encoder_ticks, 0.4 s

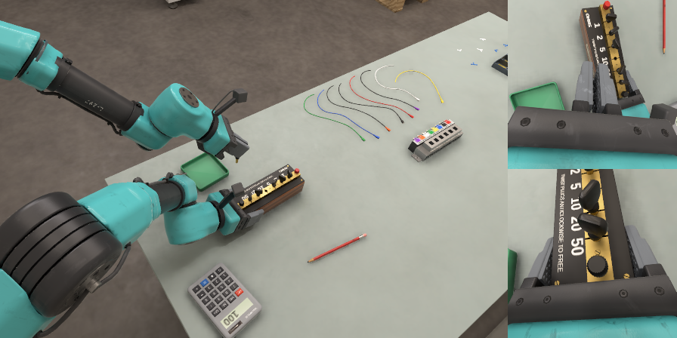R joints -20 65 84 37 -40 138, 801 8 35, 91 6 -41, 7 -100 0, 70. L joints -7 47 94 -110 4 -87, 819 82 170, 64 -28 -72, -29 -95 11, 5. Camera 508 -390 821, 37 49 -79, 84 -54 6
1822,2791,3007,2471,1595,3624,70,1971,2585,3121,801,2090,1060,5

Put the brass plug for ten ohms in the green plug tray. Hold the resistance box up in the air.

1824,2802,3008,2451,1578,3643,60,1957,2588,3170,1127,2326,954,0
